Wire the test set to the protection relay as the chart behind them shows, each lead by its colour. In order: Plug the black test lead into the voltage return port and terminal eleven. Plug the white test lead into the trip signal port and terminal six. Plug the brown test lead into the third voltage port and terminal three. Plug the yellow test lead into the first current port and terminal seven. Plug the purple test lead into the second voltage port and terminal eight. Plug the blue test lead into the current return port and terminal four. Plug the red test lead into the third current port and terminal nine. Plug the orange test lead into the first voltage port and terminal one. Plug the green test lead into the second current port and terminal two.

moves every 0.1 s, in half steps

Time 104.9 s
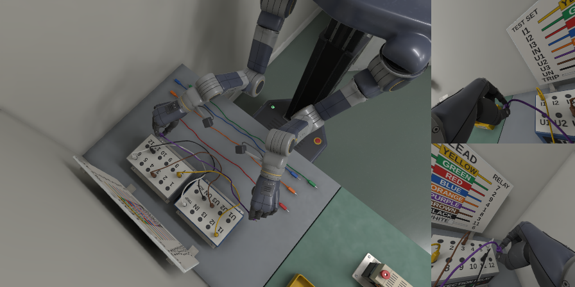C570 R443718336463589475414457473001t515535624i516556626m507545563r490543555l478542551e522739398 L516719272480590461518542589000t515463625i517442626m507455562r490457556l478458551e571737357

R507492471476500473500 L468492504524500527500
R505494472477500475500e502476475 L470494504524500527500
R506496474477500475500 L472498503524500527500
R504500476476500473500 L474500503523500525500
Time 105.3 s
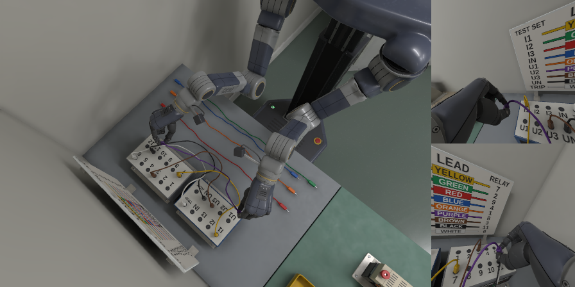C570 R444717329482589459407471479001t515535624i516556626m507545563r490543555l478542551e521734393 L508718273461589478511528595000t515463625i517442626m507455562r490457556l478458551e567732356

R503504479476500473500 L475504500523500525500
R499506482476500473500 L479506499524500527500
R498506484477500475500 L483508498524500527500
R498508486477500477500 L486508495521498525500
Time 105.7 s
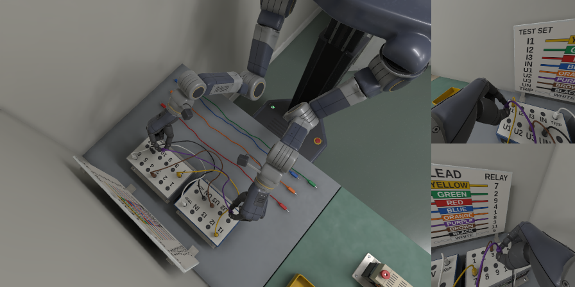C570 R445719324500582443402488483001t515535624i516556626m507545563r490543555l478542551e521731390 L502719273444582494507512599000t515463625i517442626m507455562r490457556l478458551e565730355

R497508490480500478500 L491508496518498522500
R497508495485500481500 L495508497515500517500e494494500
R497506497489500488500 L497506497511500512500
R499504498492500494500 L498504499506500509500
